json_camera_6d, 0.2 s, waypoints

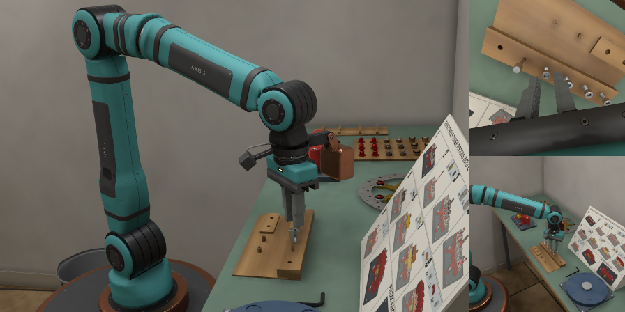R 117 120 956, 9 94 32, -43 -25 87, 21. Camera 505, -9 -94 -32
{"arm": {"position": [0.117, 0.120, 0.956], "rotation": [-0.898, 0.218, -0.383, -0.431, -0.254, 0.866], "gripper": 0.021}}

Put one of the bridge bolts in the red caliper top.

{"arm": {"position": [0.119, 0.133, 0.960], "rotation": [-0.898, 0.218, -0.383, -0.431, -0.254, 0.866], "gripper": 0.021}}
